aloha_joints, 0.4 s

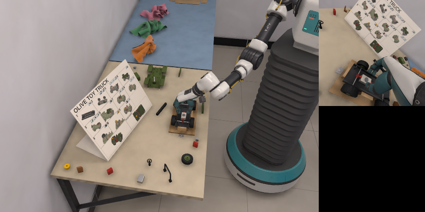R joints 43 1 50 -32 -74 65, 628 -328 862, 1 1 -100, 48 -88 0, 29, tips 15 25 124, 24 69 126, 6 69 126, -10 41 61, -21 39 55. Torso joints 381. Base. Camera 1466 233 1877, -54 -47 -70, -65 76 -1
[0.752, 0.018, 0.865, -0.560, -1.283, 1.140, 0.31, 0.015, 0.025, 0.124, 0.024, 0.069, 0.126, 0.006, 0.069, 0.126, -0.010, 0.041, 0.061, -0.021, 0.039, 0.055, 0.381, 0.000, 0.000, 0.000]

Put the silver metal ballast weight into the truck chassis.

[0.741, 0.024, 0.901, -0.552, -1.307, 1.127, 0.39, 0.015, 0.021, 0.124, 0.024, 0.073, 0.126, 0.006, 0.074, 0.126, -0.010, 0.041, 0.065, -0.021, 0.039, 0.058, 0.381, 0.000, 0.000, 0.000]
